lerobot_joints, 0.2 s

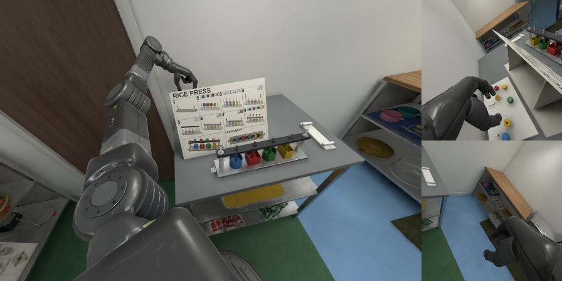R joints 140 71 -104 103 -89 82 -148, 474 -369 324, 1 0 -100, 100 0 1, 12, tips 14 28 125, 15 66 126, 6 43 74, -10 41 66, -22 39 60. L joints 102 75 -67 33 105 -94 -60, 427 678 211, 0 -11 -99, -91 40 -4, 42, tips 15 -18 124, 24 -75 125, 6 -76 125, -10 -40 66, -22 -39 60. Torso joints 229. Base. Head 50 41. Camera 96 66 520, 42 58 -70, 76 -64 -8
{"right_j1.pos": 140.4, "right_j2.pos": 70.9, "right_j3.pos": -104.3, "right_j4.pos": 103.0, "right_j5.pos": -89.2, "right_j6.pos": 82.2, "right_j7.pos": -148.1, "right_grip.pos": 12, "right_thumb_x.pos": 14.4, "right_thumb_y.pos": 28.0, "right_thumb_z.pos": 124.8, "right_index_x.pos": 14.9, "right_index_y.pos": 65.9, "right_index_z.pos": 125.6, "right_middle_x.pos": 6.4, "right_middle_y.pos": 43.3, "right_middle_z.pos": 74.3, "right_ring_x.pos": -9.8, "right_ring_y.pos": 40.6, "right_ring_z.pos": 66.0, "right_little_x.pos": -21.5, "right_little_y.pos": 39.3, "right_little_z.pos": 59.8, "left_j1.pos": 101.5, "left_j2.pos": 74.6, "left_j3.pos": -67.1, "left_j4.pos": 33.0, "left_j5.pos": 104.9, "left_j6.pos": -93.5, "left_j7.pos": -59.8, "left_grip.pos": 44, "left_thumb_x.pos": 15.0, "left_thumb_y.pos": -18.0, "left_thumb_z.pos": 124.2, "left_index_x.pos": 23.7, "left_index_y.pos": -75.4, "left_index_z.pos": 125.4, "left_middle_x.pos": 6.0, "left_middle_y.pos": -75.6, "left_middle_z.pos": 124.8, "left_ring_x.pos": -10.0, "left_ring_y.pos": -40.0, "left_ring_z.pos": 66.4, "left_little_x.pos": -21.5, "left_little_y.pos": -39.2, "left_little_z.pos": 60.0, "t1.pos": 229.2, "forward.pos": 0.0, "left.pos": 0.0, "turn_left.pos": 0.0, "pan.pos": 50.0, "tilt.pos": 40.8}

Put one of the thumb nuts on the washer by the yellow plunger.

{"right_j1.pos": 140.4, "right_j2.pos": 70.9, "right_j3.pos": -104.3, "right_j4.pos": 103.0, "right_j5.pos": -89.2, "right_j6.pos": 82.2, "right_j7.pos": -148.1, "right_grip.pos": 12, "right_thumb_x.pos": 14.5, "right_thumb_y.pos": 27.9, "right_thumb_z.pos": 124.8, "right_index_x.pos": 14.8, "right_index_y.pos": 65.7, "right_index_z.pos": 125.6, "right_middle_x.pos": 6.3, "right_middle_y.pos": 43.3, "right_middle_z.pos": 74.1, "right_ring_x.pos": -9.9, "right_ring_y.pos": 40.6, "right_ring_z.pos": 66.0, "right_little_x.pos": -21.0, "right_little_y.pos": 39.1, "right_little_z.pos": 59.1, "left_j1.pos": 90.5, "left_j2.pos": 77.0, "left_j3.pos": -66.4, "left_j4.pos": 34.3, "left_j5.pos": 110.3, "left_j6.pos": -82.7, "left_j7.pos": -56.3, "left_grip.pos": 45, "left_thumb_x.pos": 15.4, "left_thumb_y.pos": -17.7, "left_thumb_z.pos": 124.2, "left_index_x.pos": 23.7, "left_index_y.pos": -75.5, "left_index_z.pos": 125.4, "left_middle_x.pos": 6.0, "left_middle_y.pos": -75.8, "left_middle_z.pos": 124.8, "left_ring_x.pos": -10.1, "left_ring_y.pos": -40.0, "left_ring_z.pos": 66.5, "left_little_x.pos": -21.3, "left_little_y.pos": -39.2, "left_little_z.pos": 60.1, "t1.pos": 229.2, "forward.pos": 0.0, "left.pos": 0.0, "turn_left.pos": 0.0, "pan.pos": 49.9, "tilt.pos": 40.8}
